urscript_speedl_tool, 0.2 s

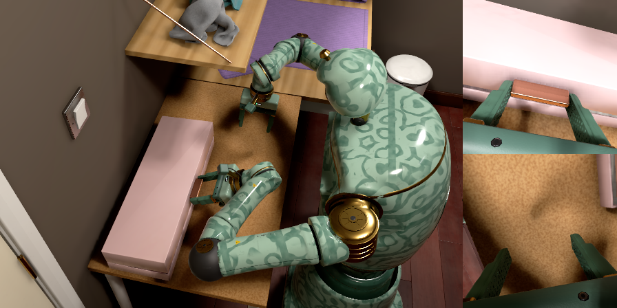R 93 1011 977, -8 99 -6, -98 -7 20, 78. L -74 1033 739, -85 50 18, 21 0 98, 70. Base. Camera 1113, 1 76 65, 100 -2 0

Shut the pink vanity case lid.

speedl(in_tool([0.000, 0.000, 0.000, 0.00, 0.00, 0.00]), a=5) # right
rq_move(74) # right
speedl(in_tool([-0.015, 0.000, 0.006, -0.03, 0.06, 0.01]), a=5) # left
rq_move(102) # left
set_base([0.000, 0.000, 0.00])
